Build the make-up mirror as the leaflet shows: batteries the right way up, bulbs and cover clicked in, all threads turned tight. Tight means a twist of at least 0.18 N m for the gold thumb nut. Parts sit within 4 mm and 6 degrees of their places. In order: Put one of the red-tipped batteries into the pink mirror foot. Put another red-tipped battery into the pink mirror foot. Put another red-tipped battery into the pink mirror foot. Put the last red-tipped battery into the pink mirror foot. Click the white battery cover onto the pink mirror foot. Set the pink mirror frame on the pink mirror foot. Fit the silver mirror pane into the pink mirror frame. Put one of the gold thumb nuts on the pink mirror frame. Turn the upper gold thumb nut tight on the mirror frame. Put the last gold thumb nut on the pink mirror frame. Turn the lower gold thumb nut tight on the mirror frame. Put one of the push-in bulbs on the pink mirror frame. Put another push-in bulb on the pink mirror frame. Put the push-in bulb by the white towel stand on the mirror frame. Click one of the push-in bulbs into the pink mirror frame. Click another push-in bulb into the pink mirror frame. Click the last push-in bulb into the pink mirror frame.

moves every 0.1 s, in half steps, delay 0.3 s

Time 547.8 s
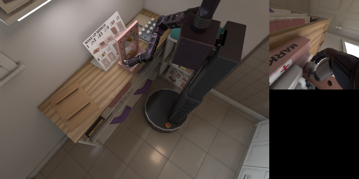C564 R473732428436548560435509424027t515520604i521559606m506558605r492534548l482534543e542676472

R496500496
R496502496t501528490i497484495r500501499l500501499
R498504498
R500504500
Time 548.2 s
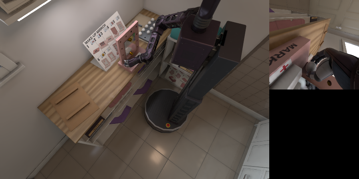C564 R472732428437548560435509424027t515520604i521559606m506558605r492534548l482534543e541675472

R502504502
R502502504
R502498504
R498498502
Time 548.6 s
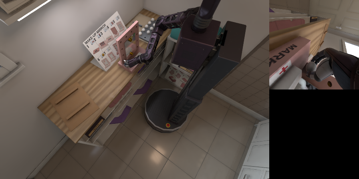C564 R472733428436548560435509424027t514519604i520559606m506558605r492535547l482535543e541675471

R494498500
hold
Rt500529490r499501500
hold
